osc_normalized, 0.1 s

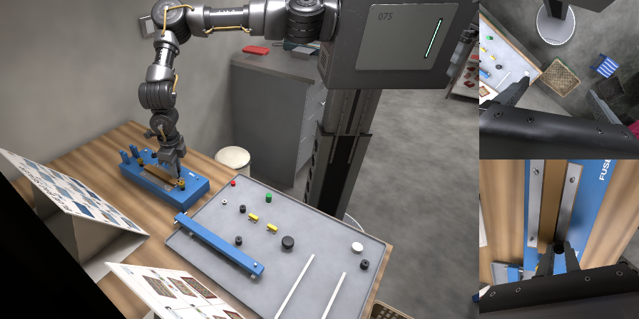R 232 -661 88, 0 0 -100, -99 16 0, 19. L 296 112 466, 0 0 -100, 0 100 0, 110. Camera 922 -393 714, -77 -5 -64, -5 100 -2

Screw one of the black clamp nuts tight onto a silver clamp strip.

[0.000, 0.000, 0.000, -0.002, 0.000, -0.327, 0.78, 0.000, 0.000, 0.000, 0.000, 0.000, 0.000, -1.00]
